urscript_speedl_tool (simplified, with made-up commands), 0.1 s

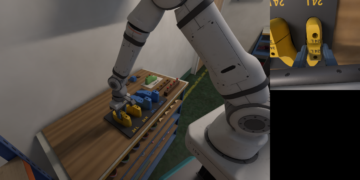R -113 501 474, -7 100 5, -60 0 -80, 34. Base. Camera 589, -5 58 81, 100 8 0

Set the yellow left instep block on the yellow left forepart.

speedl(in_tool([0.002, 0.004, 0.020, 0.00, 0.00, 0.00]), a=5)
rq_move(211)
set_base([0.000, 0.000, 0.00])
